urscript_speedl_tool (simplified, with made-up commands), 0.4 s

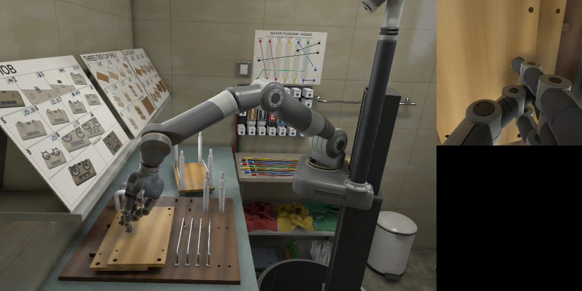R -245 546 811, -26 96 1, -96 -26 0, 0, tips 0 21 172, 30 11 188, 0 42 192, -30 12 189. Camera 647, 1 33 94, 100 -3 0

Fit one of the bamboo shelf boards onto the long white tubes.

speedl(in_tool([0.000, -0.045, -0.021, 0.29, 0.02, 0.00]), a=5)
rq_move(255)
set_thumb([0.000, 0.000, 0.005])
set_index([0.000, 0.000, 0.000])
set_middle([0.000, -0.002, -0.002])
set_ring([0.000, 0.000, 0.000])
